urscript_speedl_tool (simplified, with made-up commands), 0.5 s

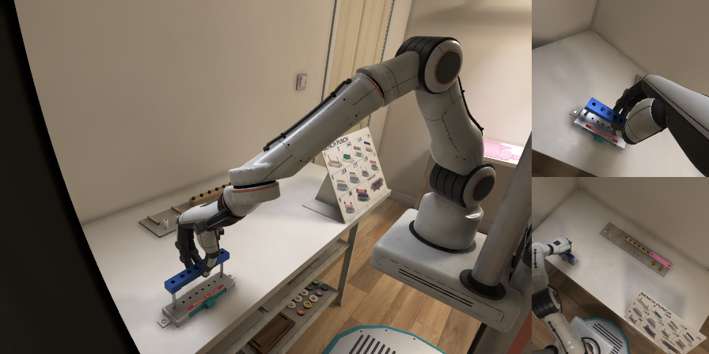R -123 500 590, -2 100 0, -75 -1 66, 22, tips 21 45 176, 34 88 178, 9 89 177, -15 61 79, -31 59 72. Base. Camera 1406, 3 41 91, 100 -7 0

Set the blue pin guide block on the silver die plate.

speedl(in_tool([0.000, -0.004, 0.013, -0.11, 0.00, 0.00]), a=5)
rq_move(242)
set_thumb([0.000, 0.000, 0.000])
set_index([0.000, 0.000, 0.000])
set_middle([0.000, 0.000, 0.000])
set_ring([0.000, 0.000, 0.000])
set_little([0.000, 0.000, 0.000])
set_base([0.000, 0.000, 0.000])
